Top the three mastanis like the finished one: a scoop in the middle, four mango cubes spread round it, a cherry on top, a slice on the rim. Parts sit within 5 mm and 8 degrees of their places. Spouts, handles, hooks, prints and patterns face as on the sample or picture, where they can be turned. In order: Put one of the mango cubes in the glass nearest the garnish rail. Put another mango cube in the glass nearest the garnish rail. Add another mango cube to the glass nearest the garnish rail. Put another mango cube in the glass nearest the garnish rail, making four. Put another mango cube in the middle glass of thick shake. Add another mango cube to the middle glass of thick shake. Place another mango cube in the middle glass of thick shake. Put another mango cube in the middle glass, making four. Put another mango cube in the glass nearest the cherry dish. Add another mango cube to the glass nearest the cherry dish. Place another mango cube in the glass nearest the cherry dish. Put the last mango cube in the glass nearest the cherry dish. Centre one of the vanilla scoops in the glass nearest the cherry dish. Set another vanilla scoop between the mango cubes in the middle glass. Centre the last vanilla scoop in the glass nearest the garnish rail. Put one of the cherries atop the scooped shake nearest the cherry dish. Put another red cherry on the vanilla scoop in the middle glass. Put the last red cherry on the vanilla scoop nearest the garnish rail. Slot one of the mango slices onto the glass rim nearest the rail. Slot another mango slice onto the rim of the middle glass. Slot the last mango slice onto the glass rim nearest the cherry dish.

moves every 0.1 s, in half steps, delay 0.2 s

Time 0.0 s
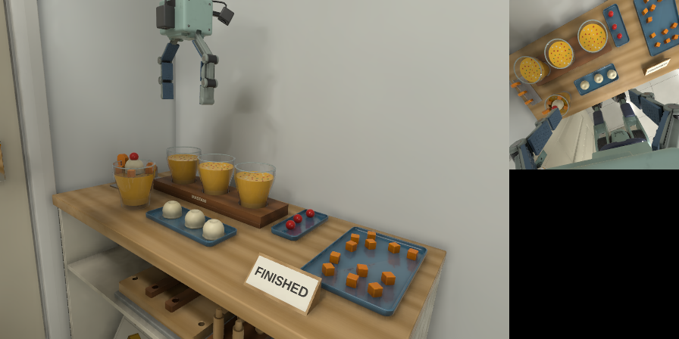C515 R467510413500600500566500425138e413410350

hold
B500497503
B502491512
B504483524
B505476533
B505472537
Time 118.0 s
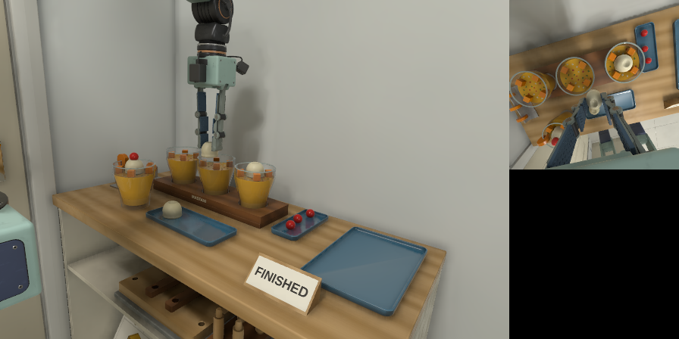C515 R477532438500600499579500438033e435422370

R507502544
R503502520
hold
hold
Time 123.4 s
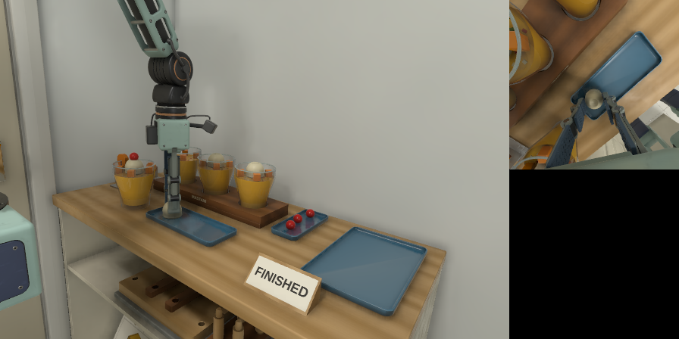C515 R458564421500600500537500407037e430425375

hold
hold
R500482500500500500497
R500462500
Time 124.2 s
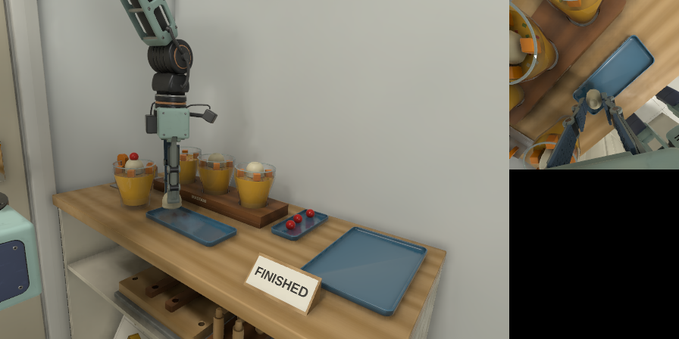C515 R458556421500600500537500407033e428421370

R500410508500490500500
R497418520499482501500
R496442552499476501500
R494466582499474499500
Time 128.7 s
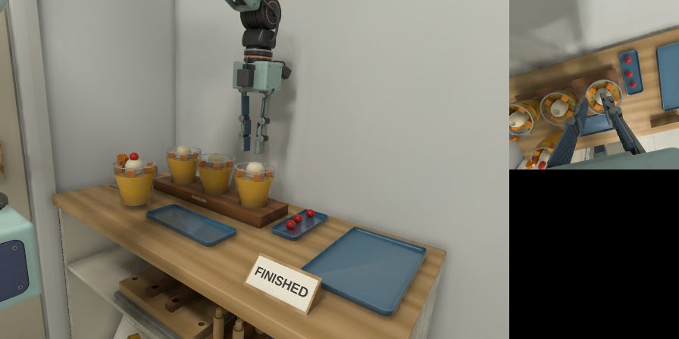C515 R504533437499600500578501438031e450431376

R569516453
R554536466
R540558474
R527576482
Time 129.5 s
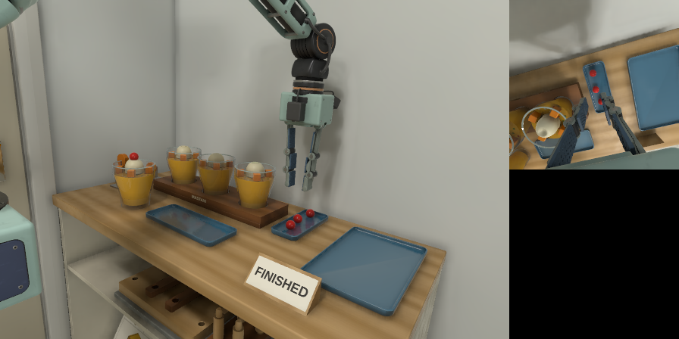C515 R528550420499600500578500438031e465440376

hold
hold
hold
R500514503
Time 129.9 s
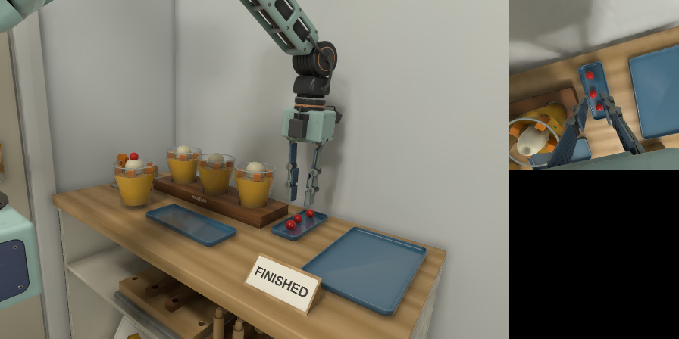C515 R529556419500600500578500438031e467442376

R500528503
R500536503
R500534503
R499530501
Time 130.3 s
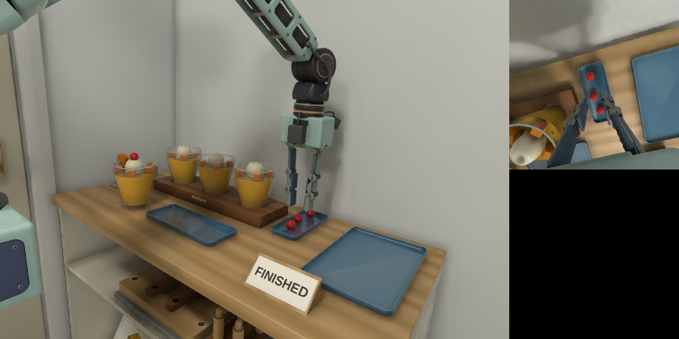C515 R529560419500600500578500438031e467443377

R500522500
R500512500
R500506500
hold
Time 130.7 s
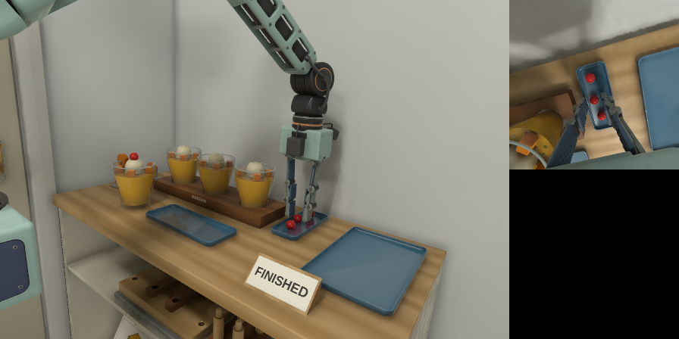C515 R529566420500600500578500438031e469446379

hold
R500500500500500500485
hold
hold
hold
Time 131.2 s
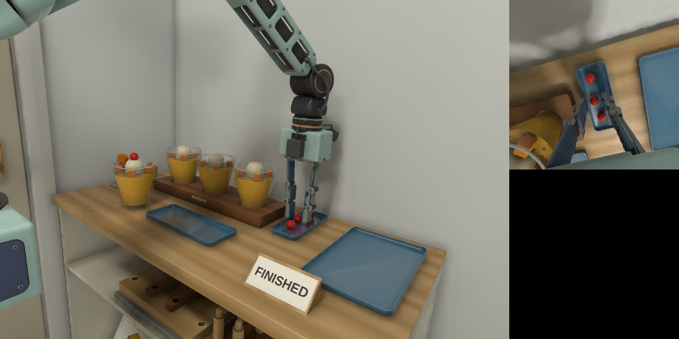C515 R529566420500600500578500438031e469447379

hold
hold
R500500500500500500497
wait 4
R500486500
R500466500
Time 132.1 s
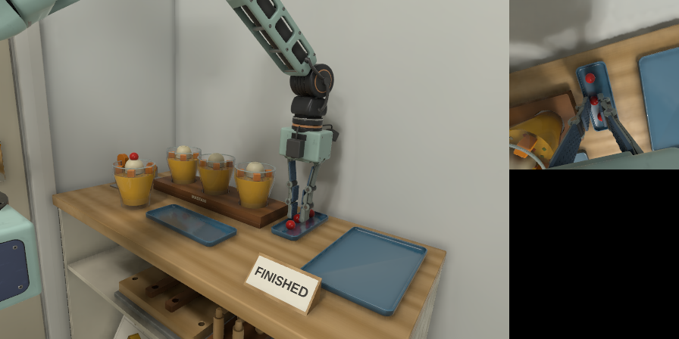C515 R529566420500600500578500438018e469447379

R497440500
R494422503
R486412506
R479408510
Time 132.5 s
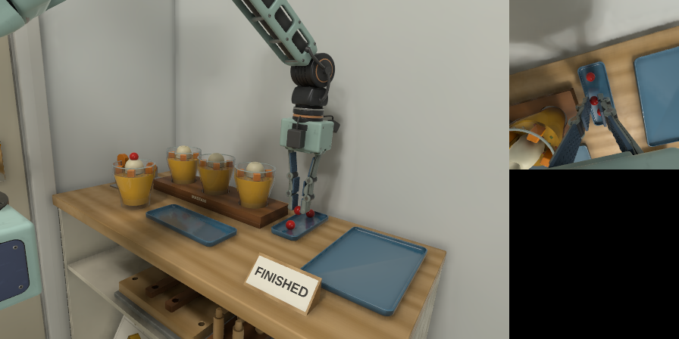C515 R529559420500600500578500438018e467443377

R472410514
R465420518
R455446523
R443470528
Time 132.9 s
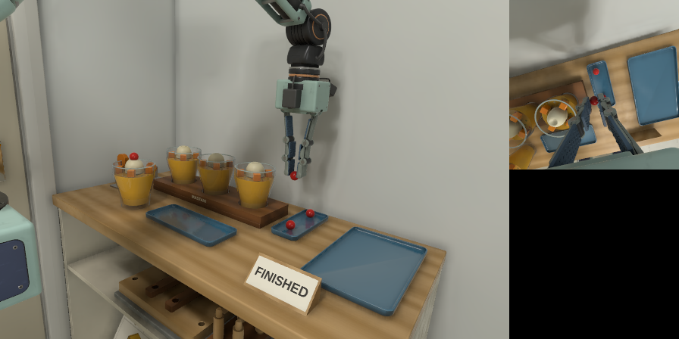C515 R525539422500600501578500438018e460434373

R431484533
R428486535
R442490527
R463494517
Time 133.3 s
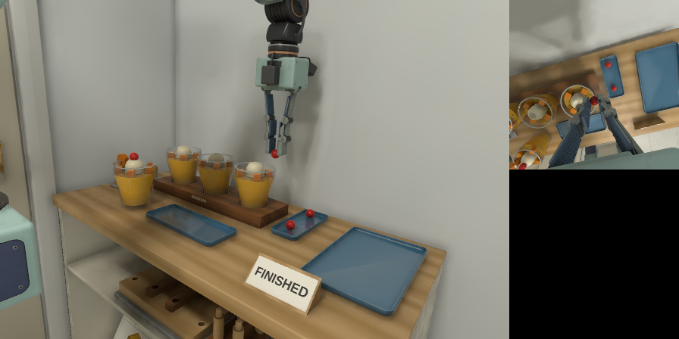C515 R513531428500600501578500438018e452429372

R483498509
hold
hold
hold
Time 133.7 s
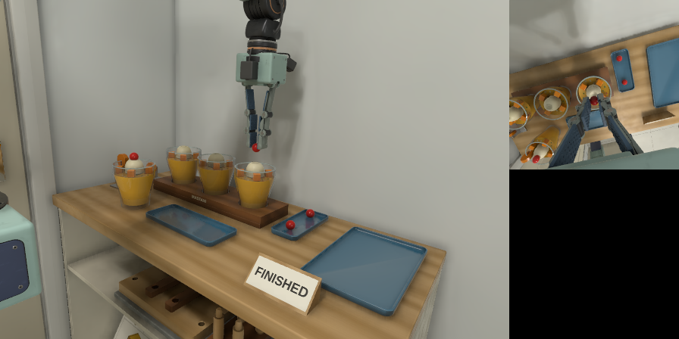C515 R504529432500600500578500438018e448427372

R500514500
R501528501
R501534501
R501530501
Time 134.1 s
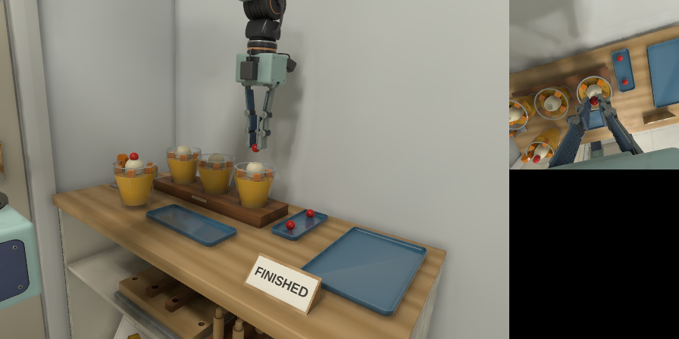C515 R504530432500600500578500438018e448428372

R500518500
R500508500499498499508
hold
R500500500500500500500
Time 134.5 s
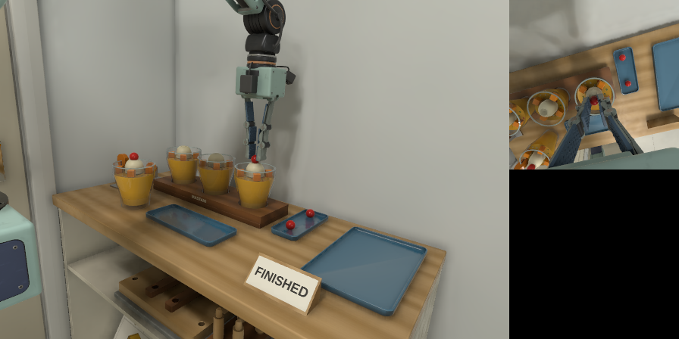C515 R504536432500600500578500438018e449429374

hold
hold
hold
R500482500
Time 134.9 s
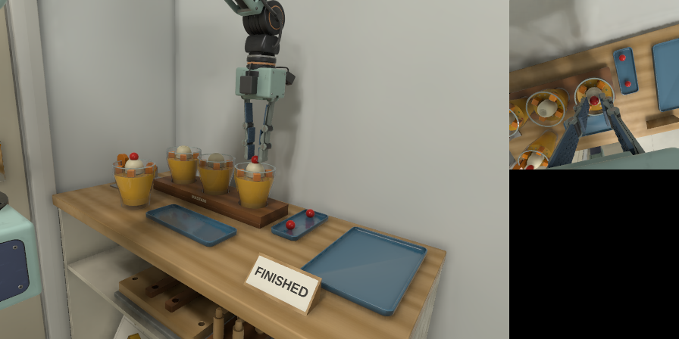C515 R504536432500600500579500438026e449430374

R504466496500500500505
R518462482
R534472463
R554496443
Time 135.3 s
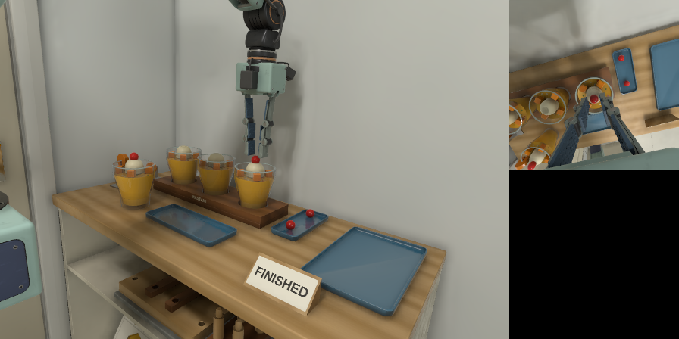C515 R504533432500600500579500438028e449428373

R564522431
R559554435e531514497
R548578449
R534590463
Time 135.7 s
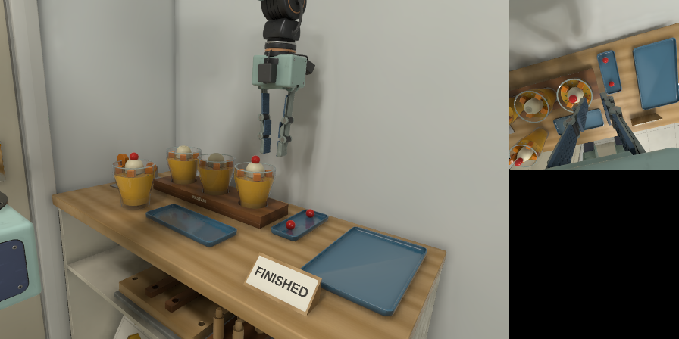C515 R515532421500600500579500438031e453427369

R524590473
R516570484
R508544492
R503520494
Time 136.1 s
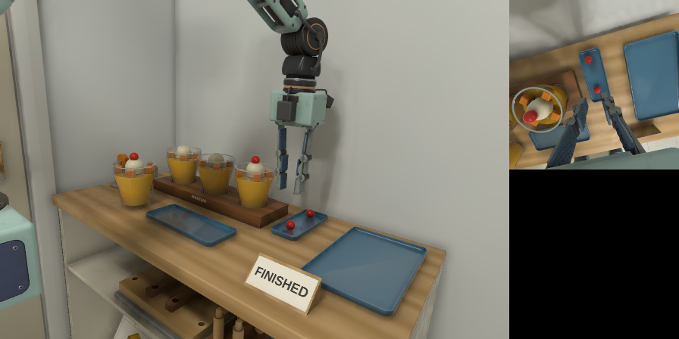C515 R523550412499600500579500438031e460433371

hold
R500500500
hold
R501502501
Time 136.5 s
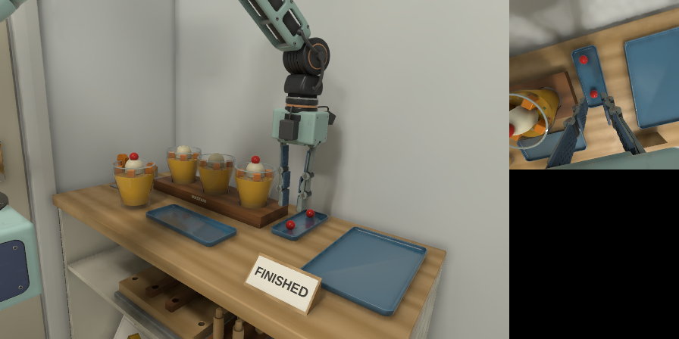C515 R524556410500600500579500438031e463436372

R500514500
R500528500
R500536500
R501536501
R500530500
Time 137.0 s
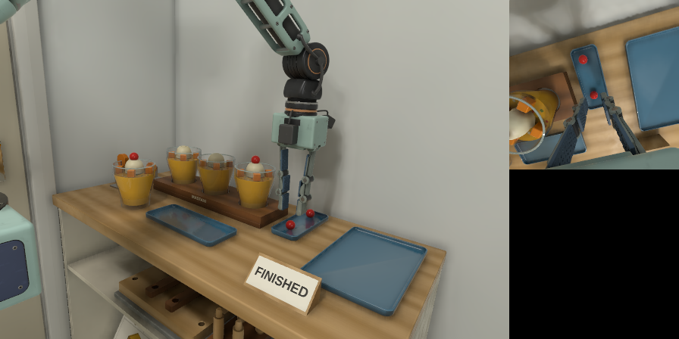C515 R524559410500600500579500438031e464437373

R500522500
R500512500
R500506500
R500502500
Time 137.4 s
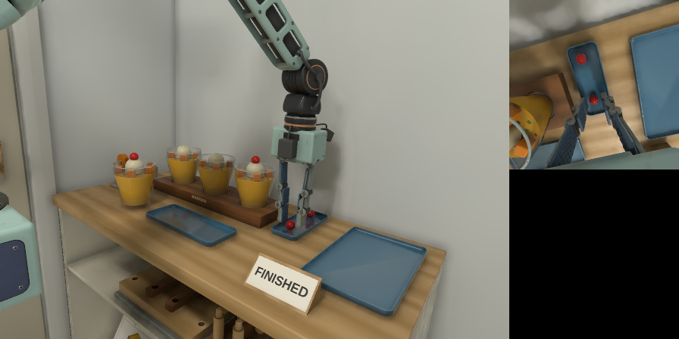C515 R524565410500600500579500438031e466440375

R500500500500500500485
R500500500
hold
hold
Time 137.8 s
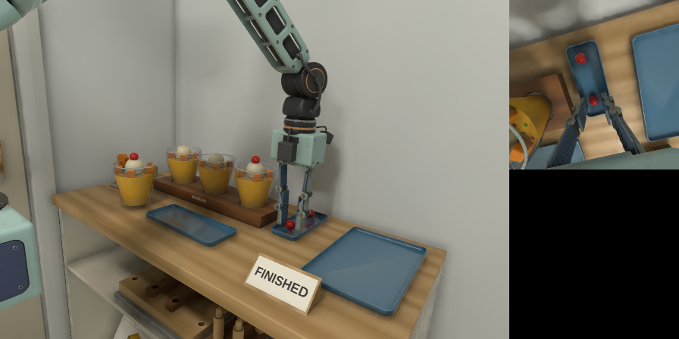C515 R524566411500600500579500438031e466441375

hold
hold
R500482500500500500497
R499462501
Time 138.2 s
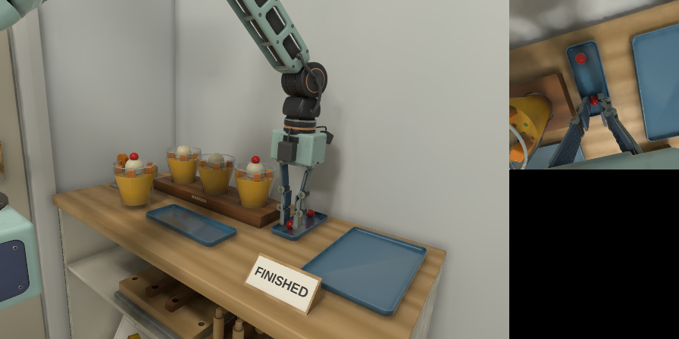C515 R524566411500600500579500438019e466441375

R496436504
R492416508
R484404513
R477400520
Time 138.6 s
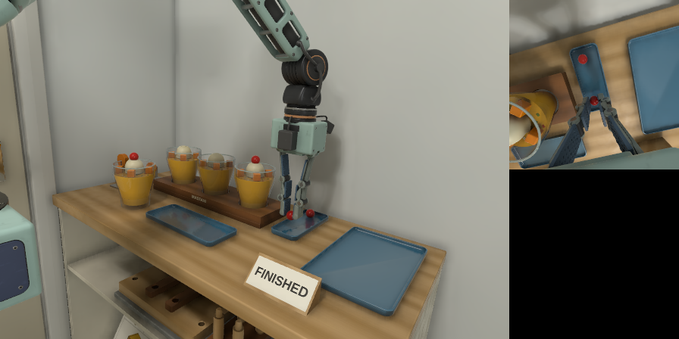C515 R524559411500600500579500438019e464437373

R468404530
R456414538
R442438552
R431464564
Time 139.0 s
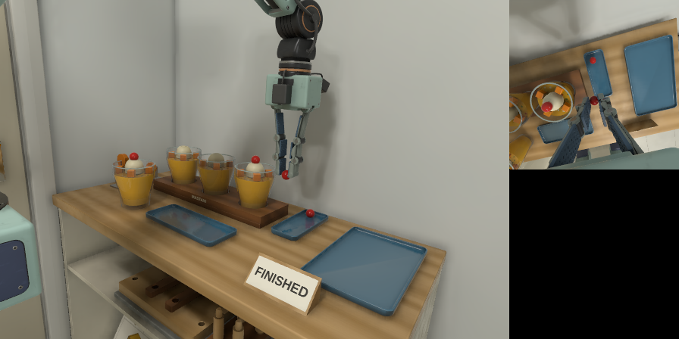C515 R519537415500600500579500438019e455429368

R424484571
R419494572
R419500572
R419504575
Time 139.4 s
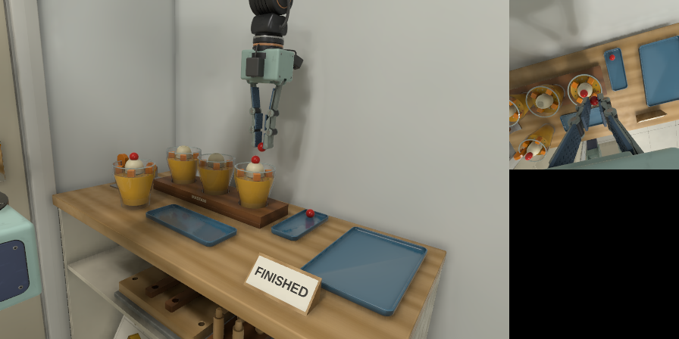C515 R505528428500600500579500438019e447426370

R424506571
R429508562
R449506545
R468506530
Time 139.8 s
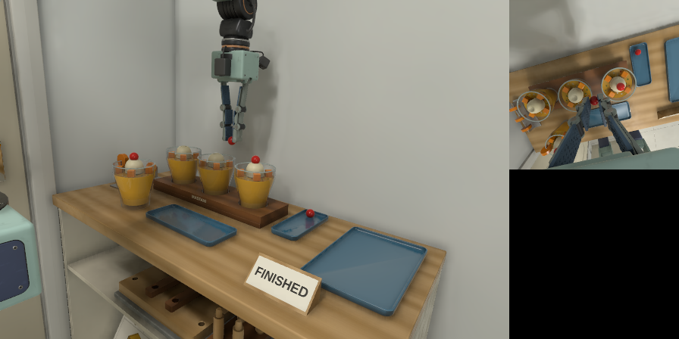C515 R487528444500600499579499438019e441428376

R486502514
R496500504
hold
hold
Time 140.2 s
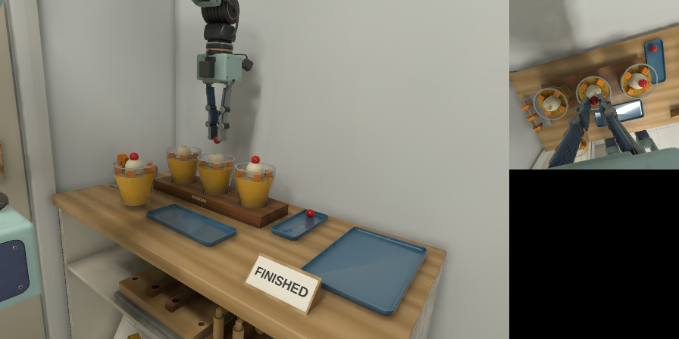C515 R479529451500600500579499438019e438430380

R500514500
R500530500
R500536500
R500528500
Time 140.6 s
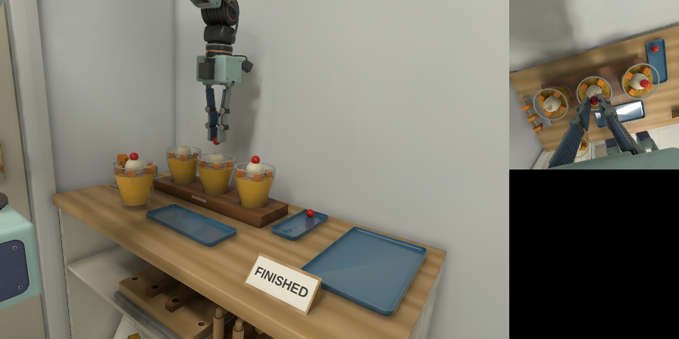C515 R479531452500600500579500438019e439430380

R500516497
R501508499501500499507
hold
hold
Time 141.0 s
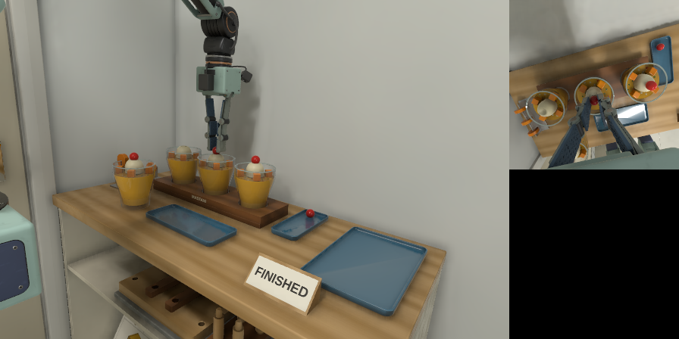C515 R479536451500600500579500438019e439431381

hold
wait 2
R500484500
R503468500500500500505e492494494
R518460493e497492492
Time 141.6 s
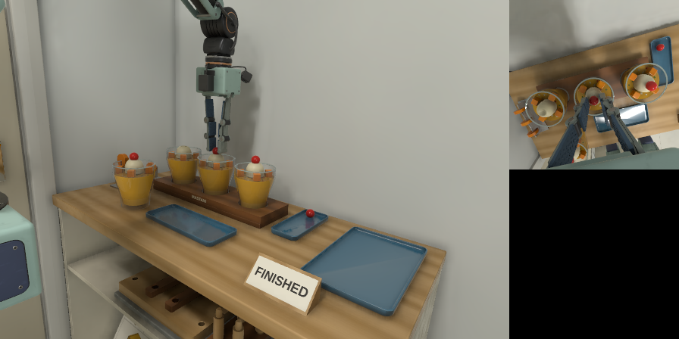C515 R479537451501600500579500438026e439431381

R538466484
R566480473
R585496466503500500500
R593504463
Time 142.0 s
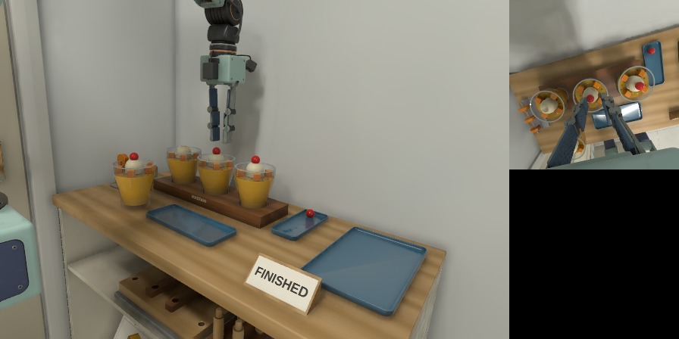C515 R484529450501600500579500438031e439429379

R598506462503500497500
R598508462
R598512462503500497500
R593526463
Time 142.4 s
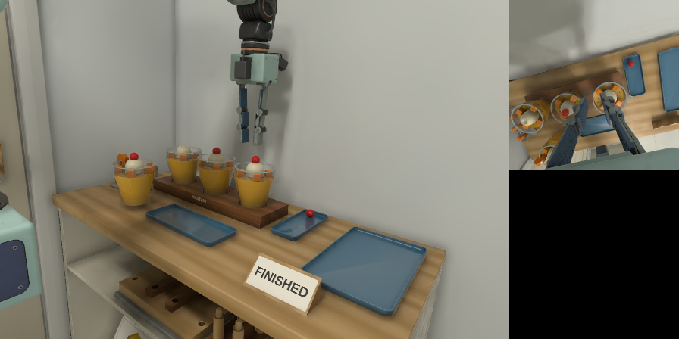C515 R503529442501600502579500438031e448431377

R586540467503500497500
R575560473
R564574476503502497500
R551580480
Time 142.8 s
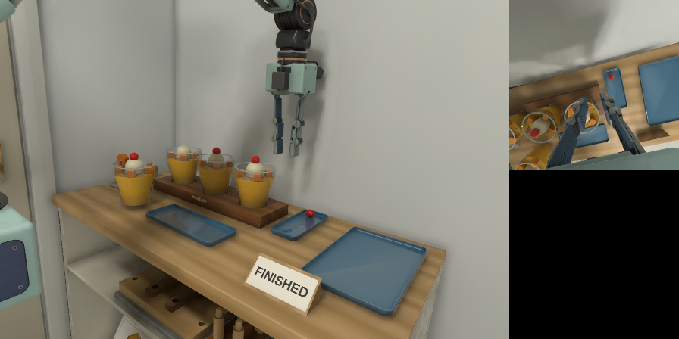C515 R523534434502600504579501438031e459437377

R541576482501500496500
R528556489
R517536494
R508516497501500499500
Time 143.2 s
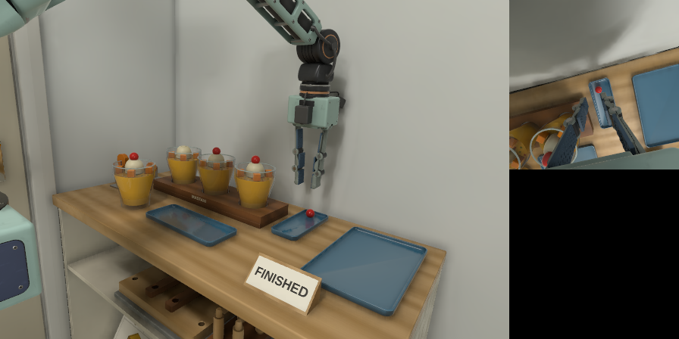C515 R535551429503600505578500438031e468445378

hold
hold
hold
R499514501
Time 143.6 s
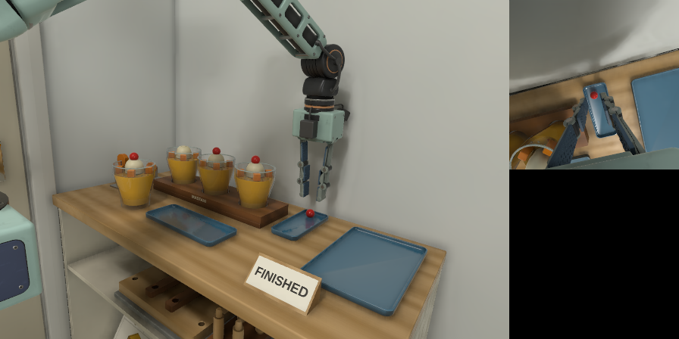C515 R538556428504600506579500438031e470448378

R500530500
R499538501
R500536500
R500530500
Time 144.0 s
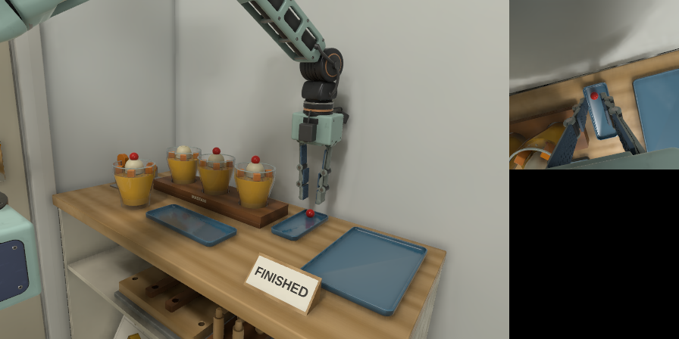C515 R538559428504600506579500438031e471449379

R500522500
R500514500
R500506500
hold
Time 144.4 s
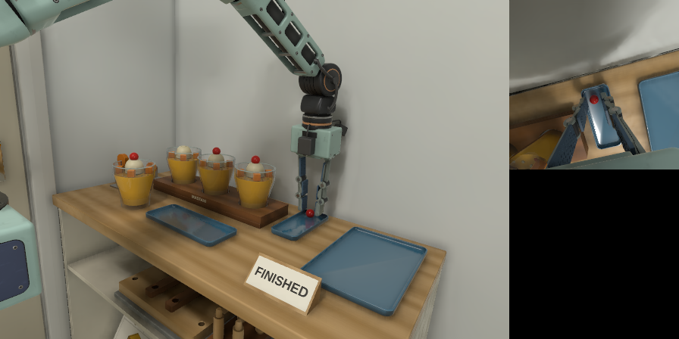C515 R537566428504600505579500438031e472452380

R500500500500500500485
hold
hold
hold
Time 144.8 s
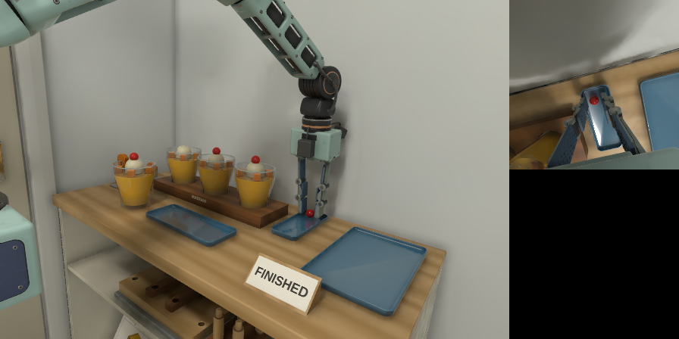C515 R537566429504600506579500438028e473452380

hold
hold
R500482500
R499460501
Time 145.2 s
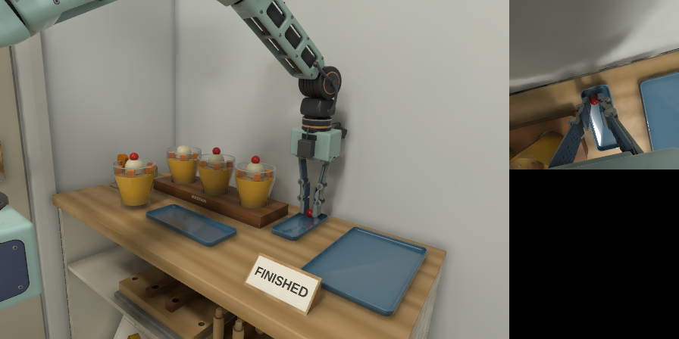C515 R538566428504600506579500438018e473452380

R490432504
R482414510
R467406516
R455404523500500500500
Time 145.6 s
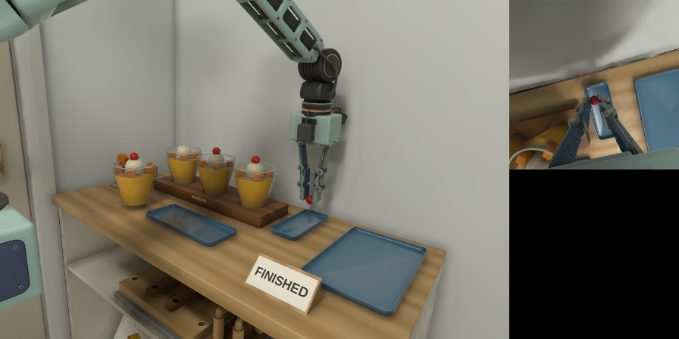C515 R536556429505600506579500438018e470448379

R442410530
R432418534
R421440540
R410456545e443474506
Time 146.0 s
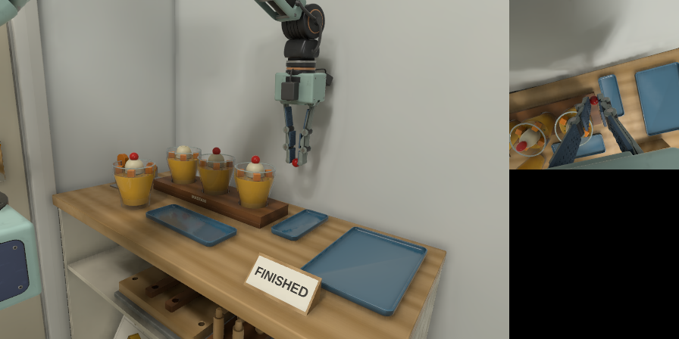C515 R526535435505600506579500438018e461437376

R405478547e446482511
R401492551
R401500551
R398500551
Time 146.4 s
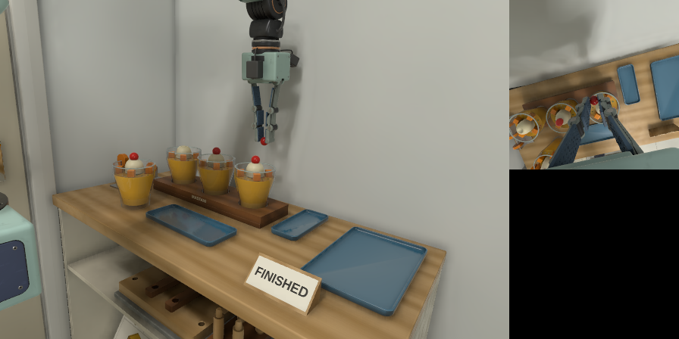C515 R506527444505600506579500438018e449431377

R398500551
R398502551
R401502551
R402504550
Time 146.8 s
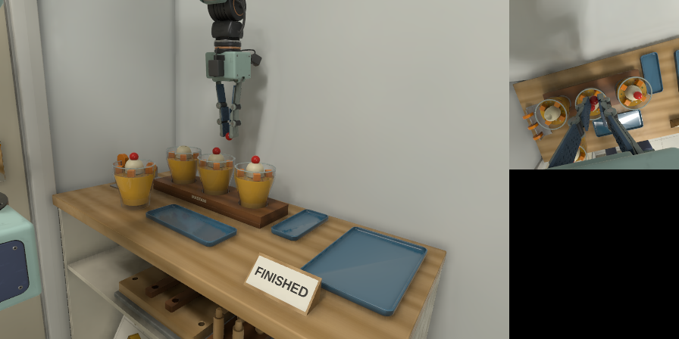C515 R484527456505600506578500438018e439430379

R404506548
R411508544
R432506534501500501500
R458504520
